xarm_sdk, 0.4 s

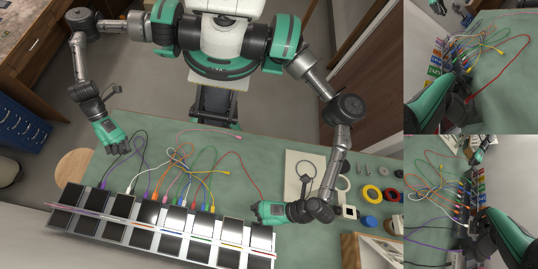R 484 -287 235, 35 -16 -92, 42 91 1, 15, tips 17 26 106, 18 68 108, 6 43 74, -10 40 66, -22 39 60. L 579 257 115, 17 0 -99, 0 100 0, 2, tips 18 -34 106, 18 -58 108, 7 -45 63, -10 -43 56, -22 -42 51. Base. Camera 671 56 909, -41 -9 -91, -20 98 0
right.set_servo_cartesian([483.6, -287.2, 234.5, 179.6, 22.6, 154.9])
right.set_gripper_position(129)
right.move_thumb(17.1, 26.2, 106.2)
right.move_index(17.7, 68.0, 107.7)
right.move_middle(6.3, 43.5, 74.1)
right.move_ring(-9.9, 40.1, 66.0)
right.move_little(-21.6, 39.3, 59.6)
left.set_servo_cartesian([579.1, 256.6, 114.7, -179.9, 9.6, -179.9])
left.set_gripper_position(18)
left.move_thumb(17.5, -34.1, 106.3)
left.move_index(18.4, -57.5, 107.9)
left.move_middle(6.7, -44.8, 62.9)
left.move_ring(-10.3, -42.8, 55.8)
left.move_little(-21.8, -41.7, 51.2)
base.move(0.0, 0.0, 0.0)

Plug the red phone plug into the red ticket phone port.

right.set_servo_cartesian([483.6, -287.3, 234.4, 179.6, 22.5, 154.9])
right.set_gripper_position(130)
right.move_thumb(17.8, 25.9, 105.9)
right.move_index(17.7, 68.1, 107.6)
right.move_middle(6.3, 43.6, 74.0)
right.move_ring(-10.0, 40.1, 65.4)
right.move_little(-21.1, 39.0, 59.3)
left.set_servo_cartesian([583.9, 255.9, 117.2, -179.4, 8.1, -180.9])
left.set_gripper_position(0)
left.move_thumb(17.9, -39.1, 104.2)
left.move_index(19.9, -52.5, 105.0)
left.move_middle(6.7, -44.3, 63.2)
left.move_ring(-10.5, -42.5, 55.9)
left.move_little(-21.4, -41.6, 51.2)
base.move(0.0, 0.1, 0.0)
